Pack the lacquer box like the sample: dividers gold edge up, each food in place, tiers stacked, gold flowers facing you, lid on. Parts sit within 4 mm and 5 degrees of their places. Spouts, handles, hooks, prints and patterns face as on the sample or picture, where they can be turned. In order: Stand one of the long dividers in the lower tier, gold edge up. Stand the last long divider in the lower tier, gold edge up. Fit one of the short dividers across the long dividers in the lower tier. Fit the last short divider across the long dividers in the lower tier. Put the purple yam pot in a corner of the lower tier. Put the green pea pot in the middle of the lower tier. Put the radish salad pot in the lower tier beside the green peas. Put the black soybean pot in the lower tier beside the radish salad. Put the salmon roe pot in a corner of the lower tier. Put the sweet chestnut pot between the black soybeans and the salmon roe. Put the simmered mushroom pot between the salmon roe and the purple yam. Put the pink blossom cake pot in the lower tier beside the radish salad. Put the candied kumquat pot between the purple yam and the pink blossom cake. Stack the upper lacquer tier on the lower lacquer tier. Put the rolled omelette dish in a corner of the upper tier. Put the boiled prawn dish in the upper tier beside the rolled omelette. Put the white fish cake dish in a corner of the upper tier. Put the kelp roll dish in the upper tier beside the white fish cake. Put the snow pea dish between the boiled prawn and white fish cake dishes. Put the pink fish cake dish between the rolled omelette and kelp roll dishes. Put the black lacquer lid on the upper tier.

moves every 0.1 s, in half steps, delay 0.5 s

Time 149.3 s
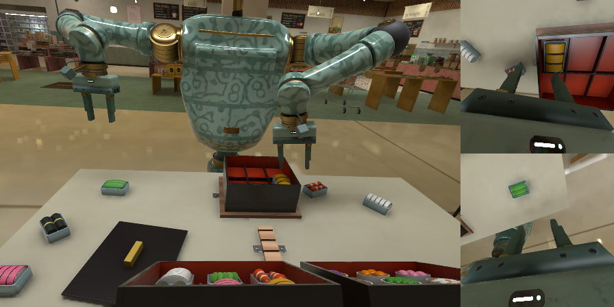C525 R409558428500600499400500507052e368493488 L553577408515599500405515526059e606490428

L542520525501536503500
L542522525500536500500
L542526525500536500500
L539528521500536500500
L537532521500536500500
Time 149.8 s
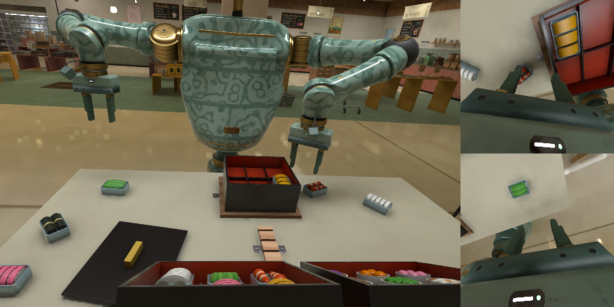C525 R409558428500600499400500507052e368493488 L562580413501600500415501552059e622498441

L528534516500534500500
L520536511500532500500
L511528506500522500500
L505512504
L501502503
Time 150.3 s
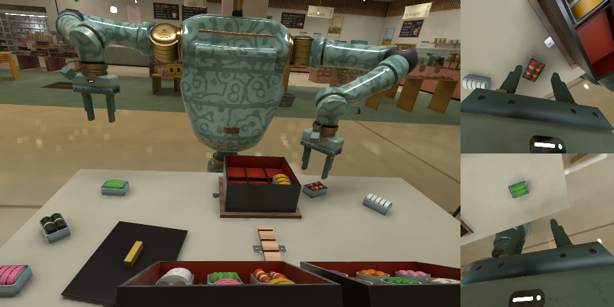C525 R409558428500600499400500507052e368493488 L573587420499600500437500578059e631503451

hold
hold
hold
L500512500
L500526500
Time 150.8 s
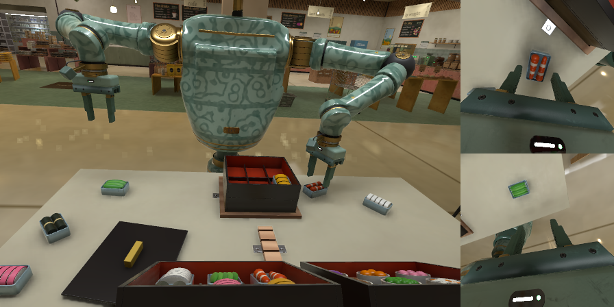C525 R409558428500600499400500507052e368493488 L578595422499600500456500590059e634507455

L499532502
L500528500500500500492
L500520500
L500510500
hold
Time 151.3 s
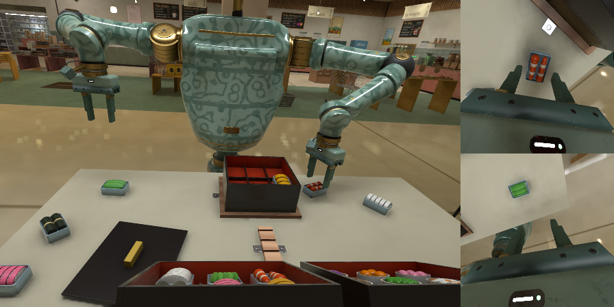C525 R409558428500600499400500507052e368493488 L578596422500600500456500590059e633507455

hold
L499500502498500499491
hold
hold
hold
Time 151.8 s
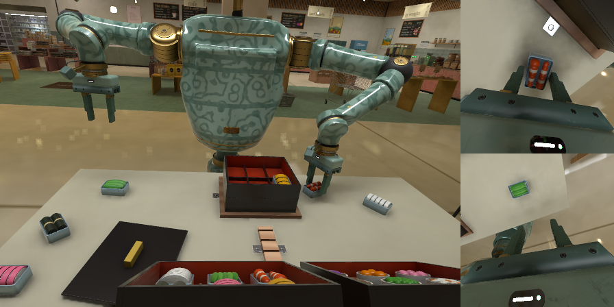C525 R409558428500600499400500507052e368493488 L578602422500600500456500590051e632511453

L502480501500494500500
L500460500500486500500
L496446499500476500500
L494440500501468498500
L489440501501466498500
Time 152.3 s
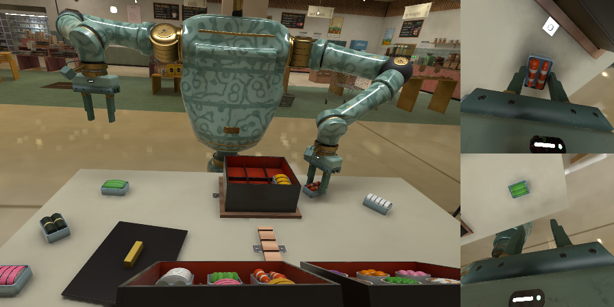C525 R409558428500600499400500507052e368493488 L578602422500600499456500590044e632511454

L485442501500466500500
L477444501502464501500
L470446503502464501500
L461454502500464500500e482466473
L455462502500464500500
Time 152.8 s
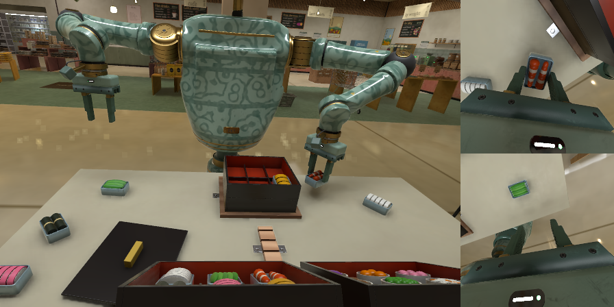C525 R409558428500600499400500507052e368493488 L577590422500600499439501579044e634506455

L449470502500464500500
L445478501500464500500
L442484502500464500500
L441490501500464500500
L441494501500464500500
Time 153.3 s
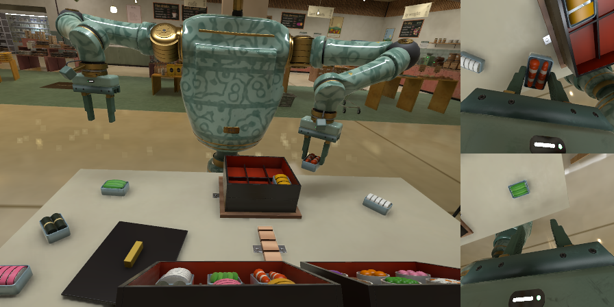C525 R409558428500600499400500507052e368493487 L569576423500600500417500555044e632498452

L441498501500464500500
L442508502500464500500
L451520503500466500500
L468530502499474502500
L487534502499484502500
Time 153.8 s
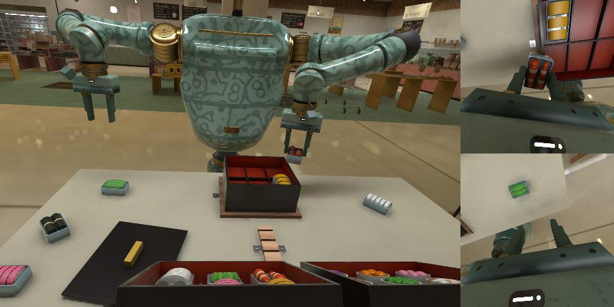C525 R409558428500600500400500507052e368493487 L554572423500600500403500525044e621492440

L497522501
L499508502500498500500
hold
hold
L502502501
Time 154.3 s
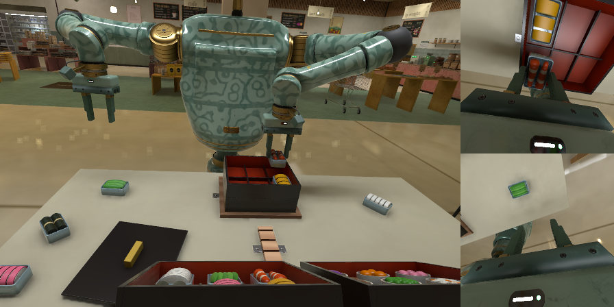C525 R409558428500600500400500507052e368493487 L542577423500600500400500496044e608492429

L501506503
L501514503
L499520502
L499522502
L500522500
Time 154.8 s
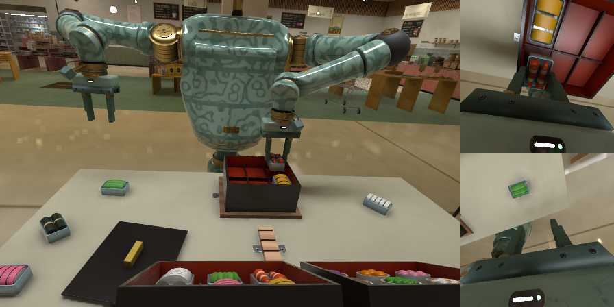C525 R409558428500600499400500507052e368493487 L542579423500600500400500494044e607494428

L500520500
L500516500
L499512502
hold
L502502501
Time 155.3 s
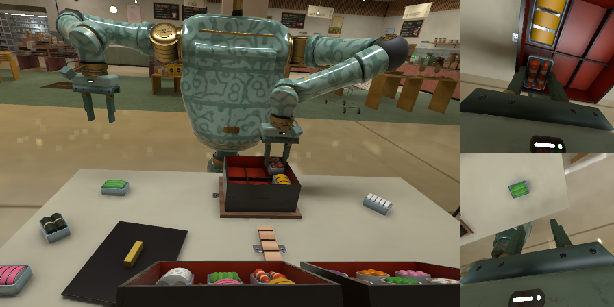C525 R409558428500600499400500507052e368493487 L542584424500600500400500494044e606497428

hold
hold
hold
L500502500500500500503
hold
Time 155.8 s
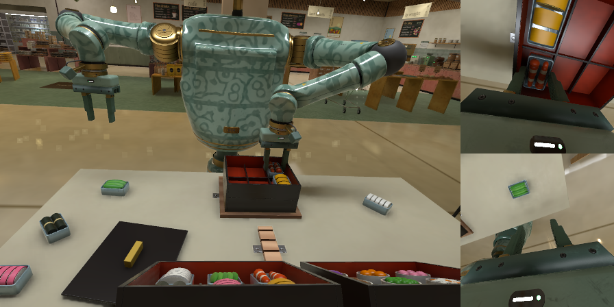C525 R409558428500600499400500507052e368493487 L542587424500600500400500494045e606500427

L500498500499500491500
L502492501500500475500
L502490501501500465500
L502488501502500461500
L504486499502500461500
L508486501502500461500
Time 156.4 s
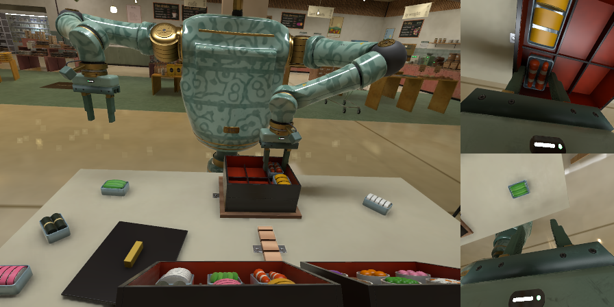C525 R409558428500600500400500507052e368493487 L542588424500600500400500494048e606500428

L506478500501500471500
L502464501501500492500
L504456499498498512500
L513456498497494522500
L530468493496490526500
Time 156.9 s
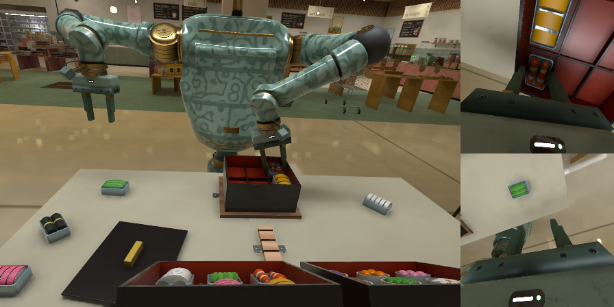C525 R409558428500600500400500507052e368493487 L542585424529596502404529495048e586493420

L547484490496488530500
L561498487496486532512
L566506486496484532500
L570510485497484528500
L575512485497484520500
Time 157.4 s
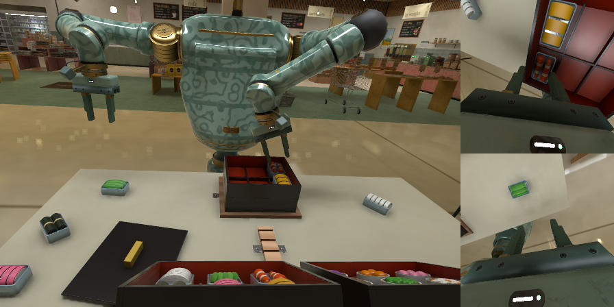C525 R409558428500600499400500507052e368493487 L544576423533594502406533493048e586485421

L582514481499480510500
L593518480499478504500
L599518480500478500500
L602518479500478500500
L602518479500478500500e533536559
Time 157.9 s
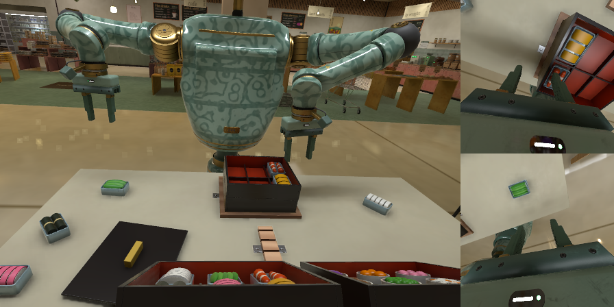C525 R409558428500600499400500507052e368493488 L560575420505600500402505479060e619490439

L602518479501478498500
L604520480499478497500
L600520478498478499500
L595526479498478499500
L589534481501480498500
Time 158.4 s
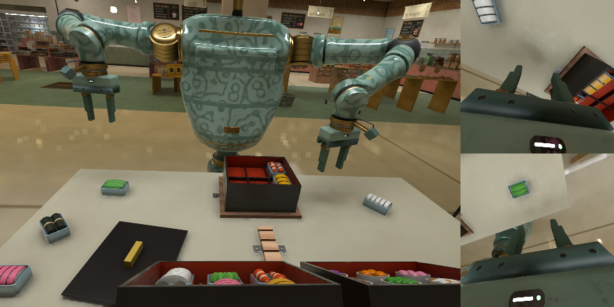C525 R409558428500600499400500507052e368493488 L585580414499600500408499461060e635496457

L570540485501482498500
L541540490498488499500
L518530496498492499500
hold
hold
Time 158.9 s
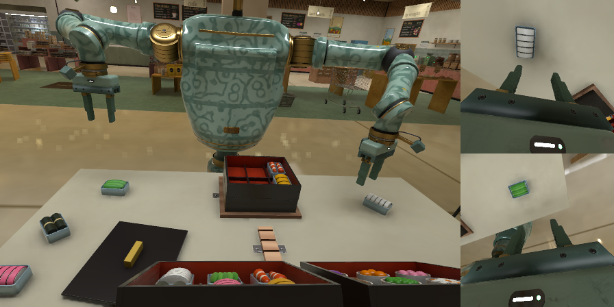C525 R409558428500600499400500507052e368493488 L612586409499600500418499443060e640502468

hold
L500500500
L500502500
L500512500
L501526503
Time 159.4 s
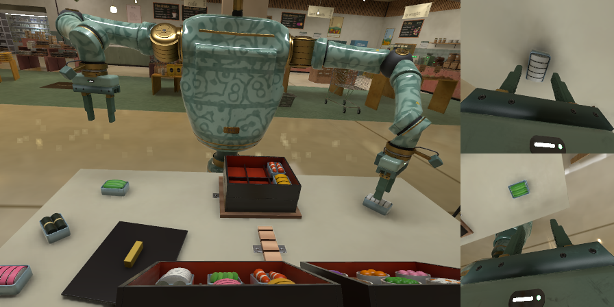C525 R409558428500600499400500507052e368493488 L622594407500600500424500435060e639505467

L501536503
L500536500500500500492
L500524500
L500512500
hold
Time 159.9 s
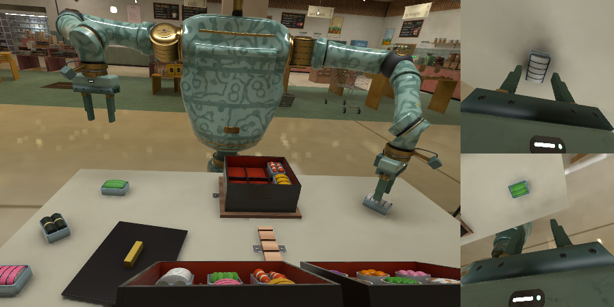C525 R409558428500600499400500507052e368493487 L622596407500600500424500435060e639505467

hold
L500500500500500500491
hold
hold
hold
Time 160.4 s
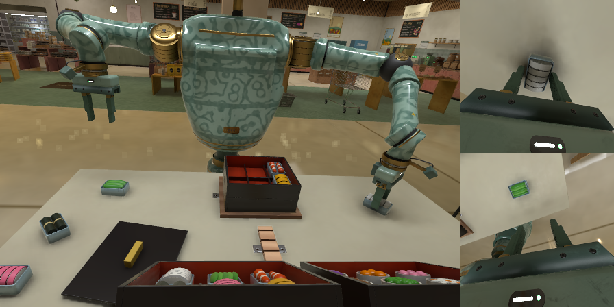C525 R409558428500600499400500507052e368493487 L622603407500600500424500435052e638508464

hold
L499500502
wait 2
L497478501500502500500
L496452501500504500500e508478515
L489424501500508500500e511470525
L477408505500512500500e511470529
L456408506500516500500
L436420510500516500500
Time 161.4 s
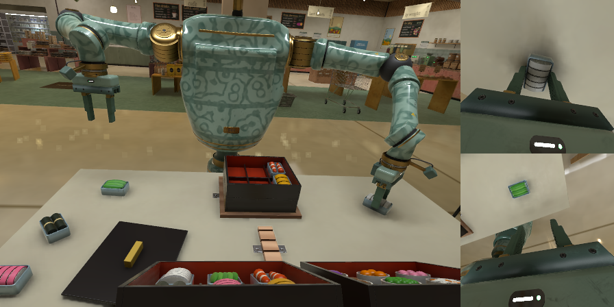C525 R409558428500600499400500507052e368493487 L622603407500600500424500435044e638508464

L418440513503516499500
L405458513503516499500
L396476514500516500500
L394488515499516502500
L394492515502516501500e471482440
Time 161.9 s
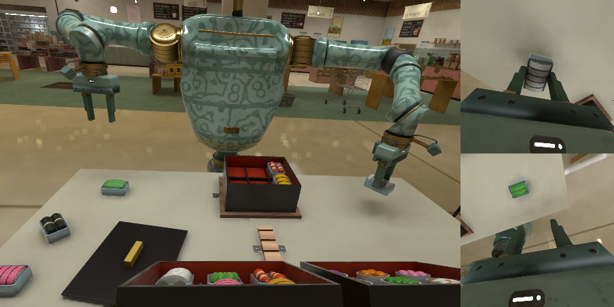C525 R409558428500600499400500507052e368493488 L617584407500600499419499442044e640502470

L394494515502516501500e462478430
L394494515500514500500
L393494517499514502500
L394492515499516502500
L392492515501516503500
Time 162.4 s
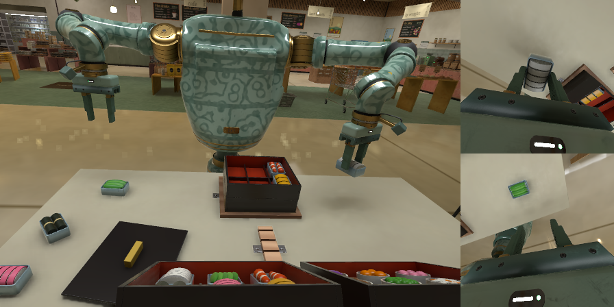C525 R409558428500600500400500507052e368493487 L592574411500600499411500454044e637498463

L392494515502516501500
L392494515500516500500
L394494515499516502500
L394494515499516502500
L392496515499516502500
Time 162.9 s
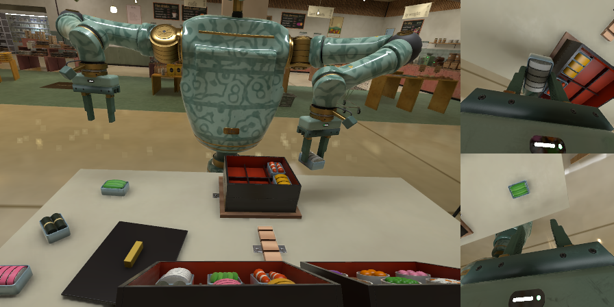C525 R409557428500600499400500507052e368493488 L564573415500600499406500467044e625493444

L394502513499516502500
L405514513499514502500
L425524511499512502500
L454532506499508502500
L480536502499506502500
